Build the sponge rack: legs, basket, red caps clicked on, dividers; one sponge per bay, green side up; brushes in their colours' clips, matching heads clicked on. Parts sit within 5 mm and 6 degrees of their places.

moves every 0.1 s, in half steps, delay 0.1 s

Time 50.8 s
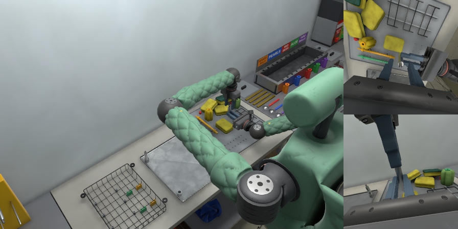C541 R567804594438501579579500562015e721770556 L567796594500600499562499422040e487717498

L502522494
hold
hold
hold
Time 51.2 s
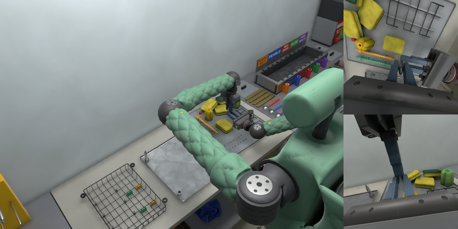C541 R567804594438501579579500562015e722770556 L568800594500600499562500422015e487720498

hold
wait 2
R500496497500500500523
hold
L500496497
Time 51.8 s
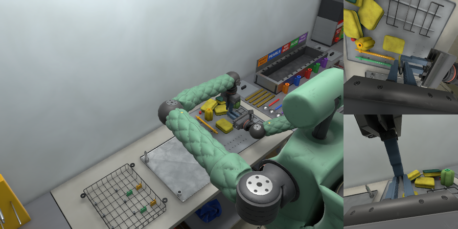C541 R567804594438501579579500562021e722770556 L568800593500600499562500422015e487720498

hold
hold
hold
R508496486
R526496467
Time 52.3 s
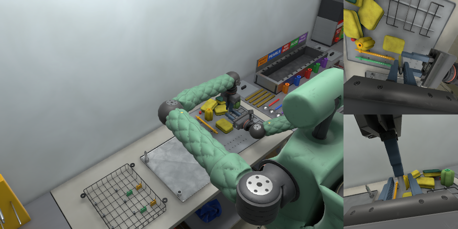C541 R567804594438501579579500562038e721770556 L567800594500600500562500422015e487720498

R547496468497500498500
R566496493492500491500
R575496533485500486496 L491498483
R580498573478500483500e554396502 L473502456
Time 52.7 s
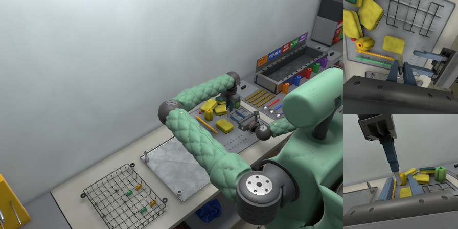C541 R576804590439505579579500562038e729763554 L568800594500600500562500422015e487720498

R578500592475500480500e552390502 L455506432
R582498600475500480500 L438508414
R566498582473500479500 L438508411
R544496560468500475500 L444508416e438506449
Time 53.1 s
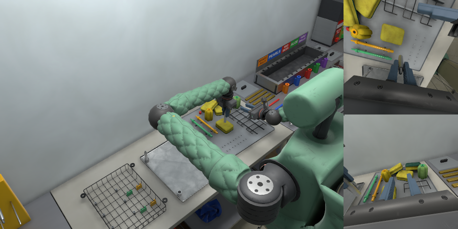C541 R593805608440526576579500562034e741741553 L559802581500600500562500422015e475720490

R523500536467500474500 L455506427e452504457
R484502498468500475500 L451508423e450500453
R435502450470500477500 L442510412e441500442
R403502417470500477500 L434510403e433502427
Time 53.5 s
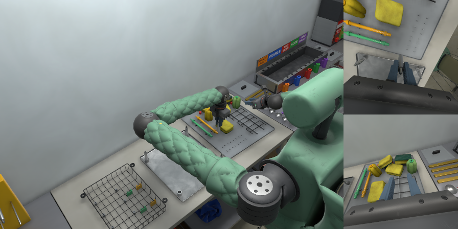C541 R598805617447553567579500562034e742732554 L548804565500600500562500422015e461719478

R397500407474500477500 L434508403e438506426
R397500404473500479500 L435510401e441504423
R402502408473500479500 L438510404e445506421
R405498411475502480500 L439508406e447502418
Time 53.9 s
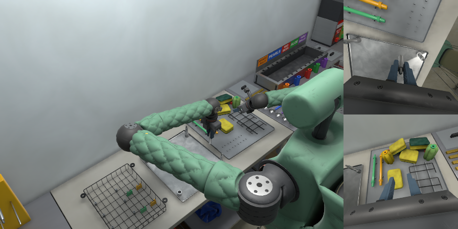C541 R577806599458573554578500562034e725745565 L534807544500600500562500422015e445719460

R402498408475500480500 L437510402e448502411
R403500409475500480500 L437510402e452502409
R404498412476500479500 L437510402e457500408
R402496408473500479500 L437510402
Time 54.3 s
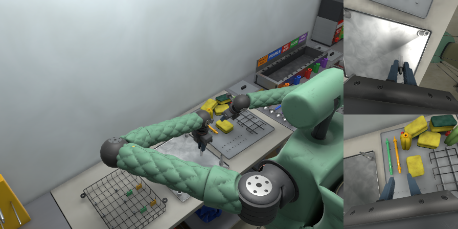C541 R556807580470587539579500562034e698757575 L521810524500600500562500422015e434718440

R403496409475500480500 L437510402
R406498409475500480500e345534511 L438510404
R403496407475500480500e339528504 L437510402
R406494412476500482500e348526493 L438510404
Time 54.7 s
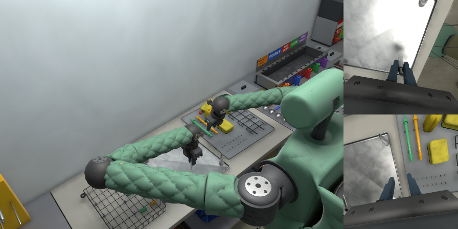C541 R535807561484596521578500562034e665766579 L506813503500600500562500422015e425718416

R406496412476500482500e348526483 L438510404
R423496427479500484500 L454522426
R443496446484500488500 L474536459
R472496471491500493500 L492530484
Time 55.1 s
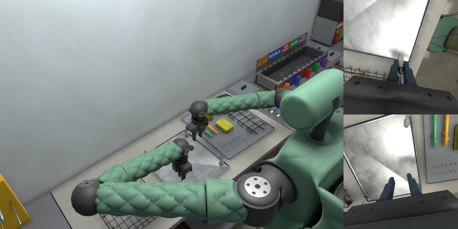C541 R515806543498600504578499562034e636770577 L494816484500600500562500422015e421718391

R492498491 L501510498499500502500
L504498501
hold
R502496497
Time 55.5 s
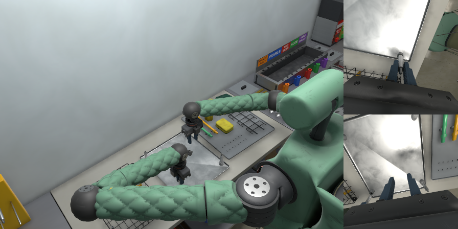C541 R511806539501600500578499562034e630771576 L492820482500600499562500422015e421720390

hold
hold
hold
hold
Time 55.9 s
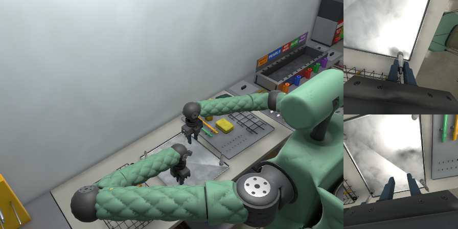C541 R511806539501600500578499562034e629772575 L492820482500600499562500422015e421720389

hold
hold
R506496499 L506496499
R507496501 L506498502
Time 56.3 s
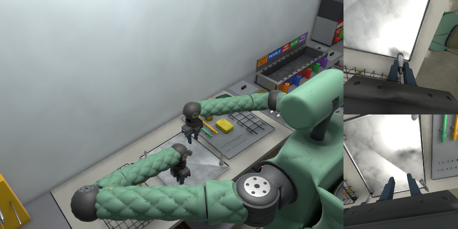C541 R511806539501600500578499562034e630772575 L492820482500600499562500422015e421720389

L506498502
R504498501
hold
hold
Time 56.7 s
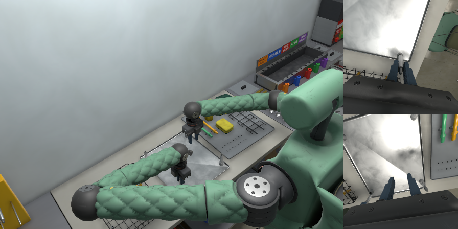C541 R512806539501600500578499562034e630771576 L493820483500600499562500422015e421720390

L495510494
L489522489
L489522489e501510496
L496516495e501506506
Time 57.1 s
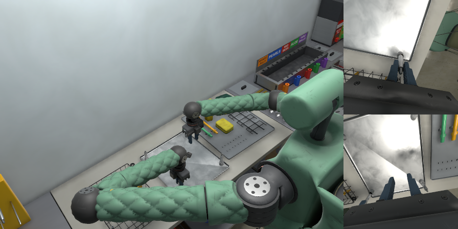C541 R512806539501600500578499562034e630772576 L491824481500600499562500422015e421722388

L501514498e501506511
L504512498
hold
L503500500
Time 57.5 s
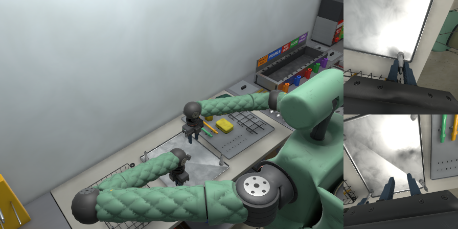C541 R512806539501600500578499562034e630771576 L490827481500600500562500422015e421722389

hold
hold
hold
L503504500
L503512500
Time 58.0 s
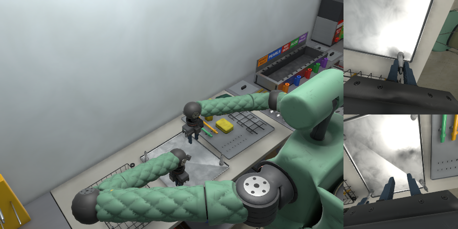C541 R512806539501600500578499562034e630771576 L490827481500600499562500422015e421723389

L503518500
L503516500500500500525
hold
hold
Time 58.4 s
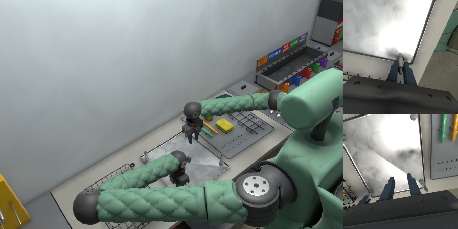C541 R512806539501600500578499562034e630771576 L490831481500600499562500422015e421725390

hold
hold
L501498498
hold
L503498500
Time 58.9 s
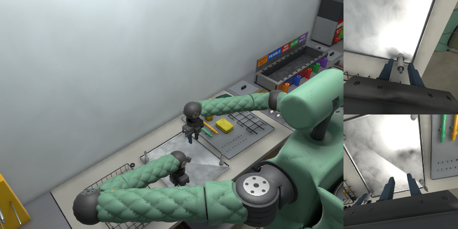C541 R512806539501600500578499562034e630771576 L490831481500600499562500422040e421725389

hold
hold
L503492500
L503470500
L500446497500498500500
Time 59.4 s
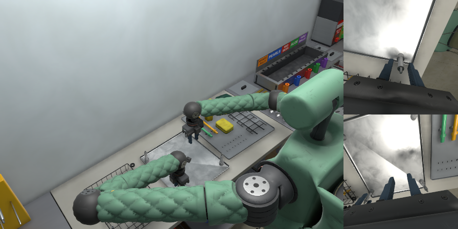C541 R512806539501600500578499562034e630771576 L490831481500600499562500422040e421725389

L482438491500490500500e497468475
L461448482499480502494
L437468476499470502500
R498498496 L427490471500464500500
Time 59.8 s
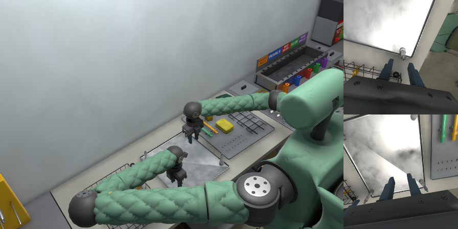C541 R512806539501600500578499562034e630771576 L486820479499600499568500427040e420719382

R478504480 L419498470502462501500
R454510462 L421500468500462500500e505498438
R435514447 L421500468500462500500e506494444
R422516437 L419498470500460500500e507492449
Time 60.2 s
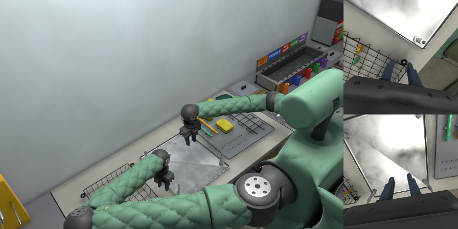C541 R507807535501600500578499562034e624773574 L469819473500600499585500448034e421718366

R420516433 L421498471499462502500
R420516433 L424498471499462502500
R420518433e404510453 L425498469502462501500
R417518430e403506449 L422498470502460501500
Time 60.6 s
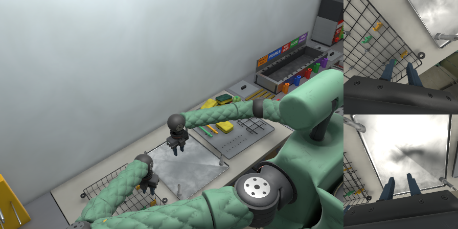C541 R489811521501600500578499562034e605776566 L451820467500600499597500474034e423717353

R417516430e403504445 L421498468500462500500
R419518432e407504440 L422498470499462502500
R419518434e414504438 L424498471500462503500
R418518433e410500433 L421496471502462501500
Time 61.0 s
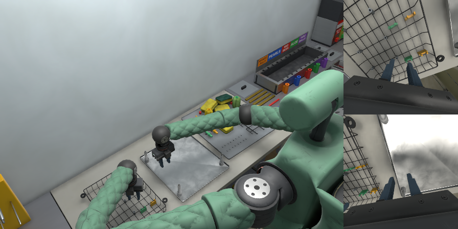C541 R471816506502600500578499562034e586777555 L434820460500600499600500503034e426716343

R419516432e411498428 L419496470500462500500
R425516437e419496429 L422498470500462500500
R447528454e443502443 L424498471499462502500
R474536478 L422498470499462502500
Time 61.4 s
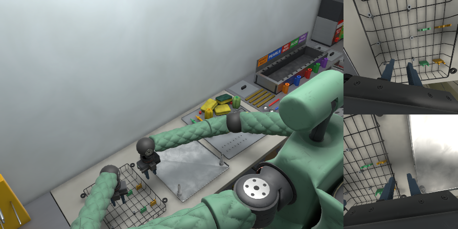C541 R455820494502600500578499562034e569777541 L418820454501600500596500528034e428716337

R495526494 L422496470499460502500
R501506498 L428500472502464501500
L449514481502476501500
L471530488500486500500e492508524
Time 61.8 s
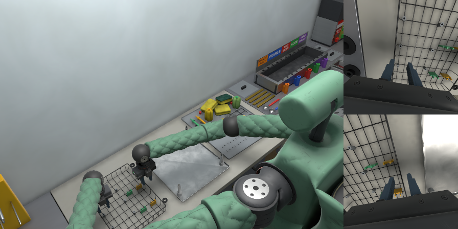C541 R449826489501600500578499562034e566778537 L399821447500600500582500557034e429716334

L491524495499494502500e489504530
hold
hold
hold
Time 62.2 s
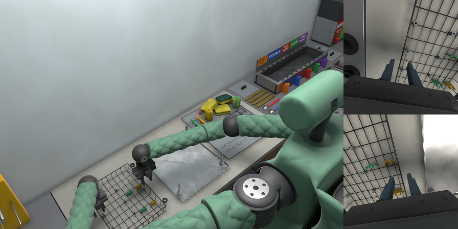C541 R449826489501600500578499562034e566778537 L395826446500600500578500562034e429717335

hold
hold
hold
R503516500499500502500 L503518500
R504534498 L504536501
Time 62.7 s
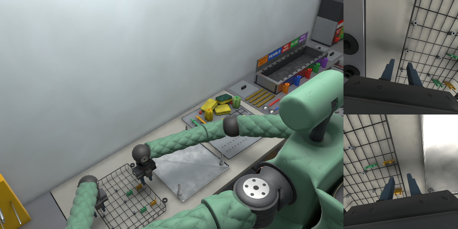C541 R449826489501600500578499562034e566778537 L395826446500600500578500562034e429717335

R504540498 L504542501
R501534498 L502536501503498500500
R503530500502500501500 L503532500
R504526498 L504526498500500500500
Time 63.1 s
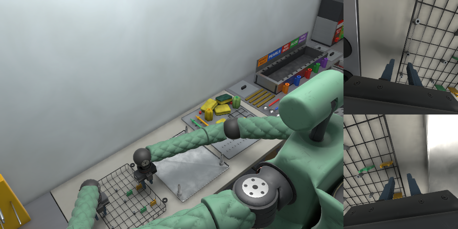C541 R449834489500600499578500562034e567782535 L395834446500600500578500562034e428719338

R503514500 L504514498
L503502500
R503496500
R503496500499500502466 L503494500500500500466
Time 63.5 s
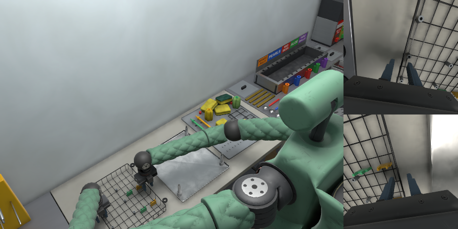C541 R449838489500600500578500562034e568784535 L395839446500600500578500562034e427721339

R503496500 L503496500
R503496500500500500500
hold
hold
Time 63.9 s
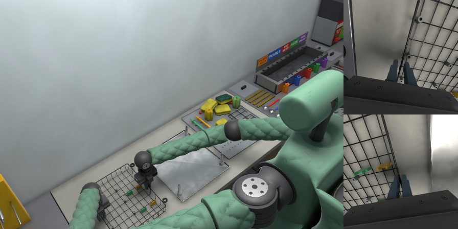C541 R449838489500600500578500562004e568784535 L395838446501600500578500562006e427721340

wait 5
R501496498 L502496497
hold
hold
hold
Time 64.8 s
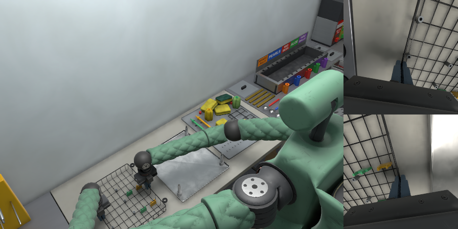C541 R449838489500600500578500562004e568784534 L395838446501600500578499563004e427721339

R503472500 L503472500
R504446501e484476505 L504446501
R511424506e486468515 L511424506e501482496
R519414512e492470519 L520414510e500480497
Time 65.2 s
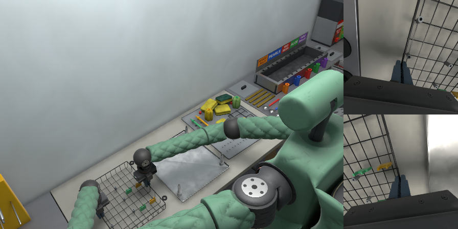C541 R449832489500600500578500562004e567782536 L395832446500600500578500563004e428719337

R528404519e500470526 L528402519e498480499
R539404531e511468534 L539402528e498484506
R561430545e534482544 L558430545e490490525
R577462560e557498550 L577462560e483496548
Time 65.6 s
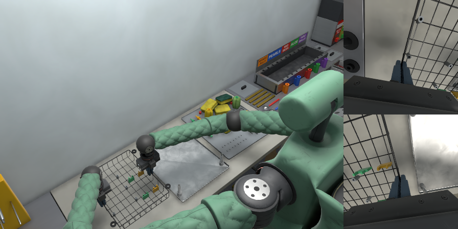C541 R456813494499600500578501562004e570775544 L402812451500600500578500563004e429714334

R588486569e572506554 L587484568e479502562
R589494572e578506550 L589492572e479502570
R590500570e580506547 L588498569e479504575
R591498569e584504545 L591496569e481504579
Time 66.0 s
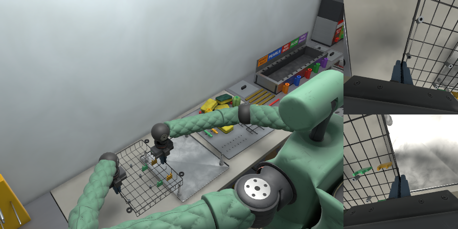C541 R474810509499600500578501562004e587776556 L420810466500600500578500563004e426714344

R590496567e584500542 L590496567e482506582
R593496570e588498541 L591496569e484508589
R591498571e590496537 L591498569e485508595
R590500570e590494535 L591498569e488508597
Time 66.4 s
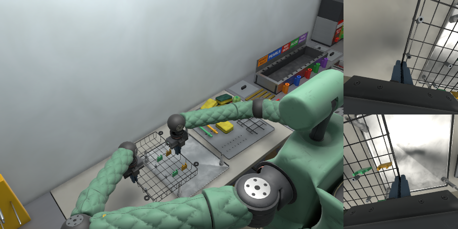C541 R493810523499600500578501562004e607776567 L439810481500600500578500563004e422714359

R590498570e589490532 L588498569e491510599
R593496570e595490528 L590498570e494510605
R590496570e593488524 L590496570e499510606
R588498569e591486520 L587496568e504512605
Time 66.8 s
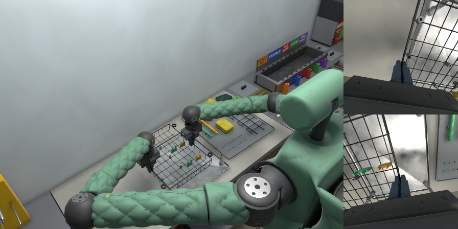C541 R512810539499600500578501562004e629774574 L458810496500600500578500563004e420715379

R578504559e580488514 L578502559e506514596
R564514548e565492508 L563512546e509518583
R539530528 L537532527e507522556
R517544511 L515546510
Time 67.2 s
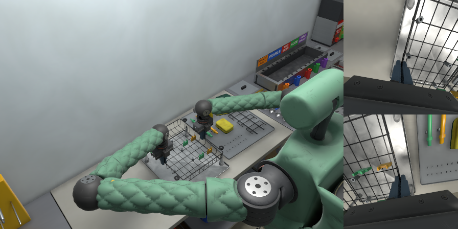C541 R526813550499600500578501562004e648771578 L472812507500600500578500563004e421717397

R504550501 L504552501
R501542498 L498544499
R501522498 L500524497
hold
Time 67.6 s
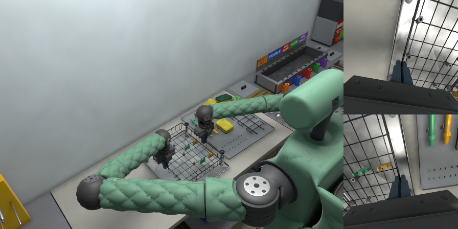C541 R527823551500600500578500562004e651775576 L473822508501600500578499562004e422722401

R503496500 L503496500
hold
hold
hold
hold
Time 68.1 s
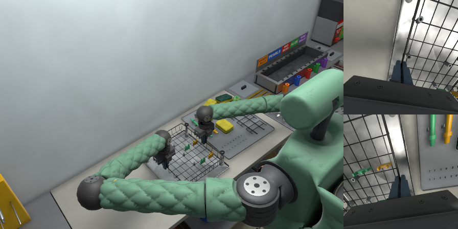C541 R527823551500600500578500562004e651775576 L473823508501600500578500562004e422723401

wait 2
R503498500 L503498500
R502500501 L503504500502498501500
R502504501501500498500 L502508501
R502504501 L502508501503500500500
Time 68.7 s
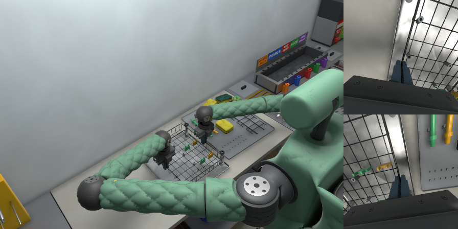C541 R527824551500600500578500562004e651775576 L473824508501600500578499563004e422723401

R503506500 L500508500
R501506498 L501508498
R503508500 L501506498
R503508500 L503506500
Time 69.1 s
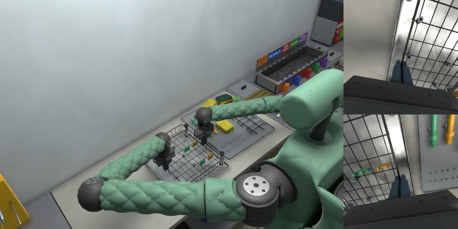C541 R527826551500600501578499562004e651776575 L473826508501600501578498563004e422725401

R504508498 L503506500
R503508500 L503508500
R503508500 L501508498
R503504500 L501506498
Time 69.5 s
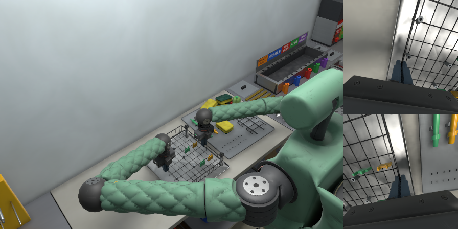C541 R527829551500600500578499562004e651777575 L473829509501600501578498562004e423726401

hold
hold
R503498500502500501522 L503498500500500500522
hold
hold
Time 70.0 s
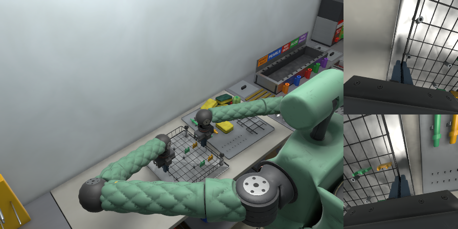C541 R527829551500600501578499562004e651778574 L473829509501600501578498562004e423726402

hold
R503492500 L502492497
R502470501500498500500 L502468497e499484507
R503450510500494500500 L498446493
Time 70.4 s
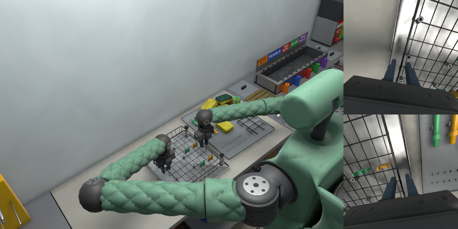C541 R527829551500600501578499562026e651777574 L473829508501600501578498562026e423726401

R503452535500482500500 L480438480499506502500
R502466565500466500508 L461442459499512502504
R502484595500450500500e503454522 L443448443500518500500e493472428
R501500612498442499500 L433458433500522500500e494472419
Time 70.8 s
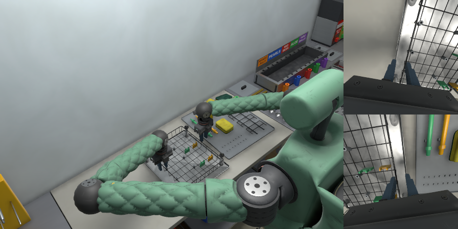C541 R527820559500600501569499573026e652771578 L469818504501600501581499559026e421720394

R503506619500440500500 L430462430499522502500
R504508622500438500500 L429462429499522502500
R504508622500436500500 L430462430499522502500
R502504624502434501500 L429460429499524502500e507484419
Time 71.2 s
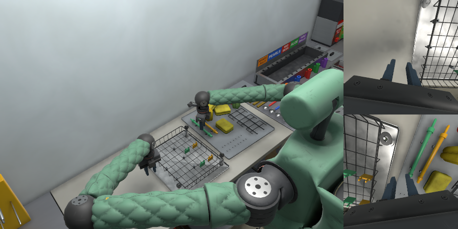C541 R527822584500600500531500595026e654763581 L454810490501600501589499545030e421714373

R503506619502436501500 L432460431499524502500e509482426
R504506622502436501500 L433462433499522502500e511486430
R503508619500438500500 L446470445499516502500
R502506621500436500500 L461476459499512502500
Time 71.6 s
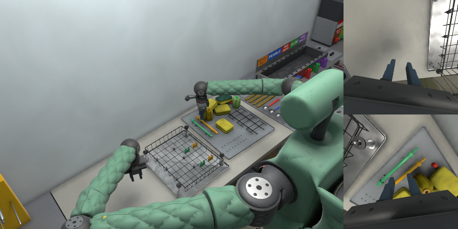C541 R527824610500600500484500599034e651757584 L438802475500600501596500529030e423711354

R503508616502438501500 L482486481
R503512604502446501500 L496494495
R503528568502464501500e447500497
R503536528503484500500
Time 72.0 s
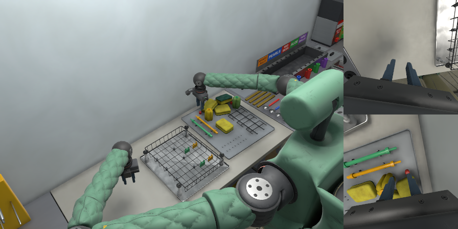C541 R527826635500600499444500583034e643753585 L432799470500600500597500524030e425710347

R502522504
R502504497
hold
R503498500500500500500
